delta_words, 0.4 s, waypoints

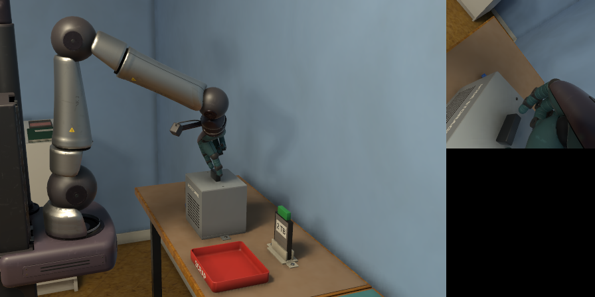R -17 479 1388, 28 96 7, -35 3 94, 34, tips 15 13 125, 15 80 125, 6 44 74, -10 41 66, -22 39 59. Camera 1493, 0 29 96, 100 -1 0

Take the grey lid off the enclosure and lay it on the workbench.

R down 10 away 1 tipaway 2 ccw 1 close 24t500511500i500489500m500500500r500500500l500499499
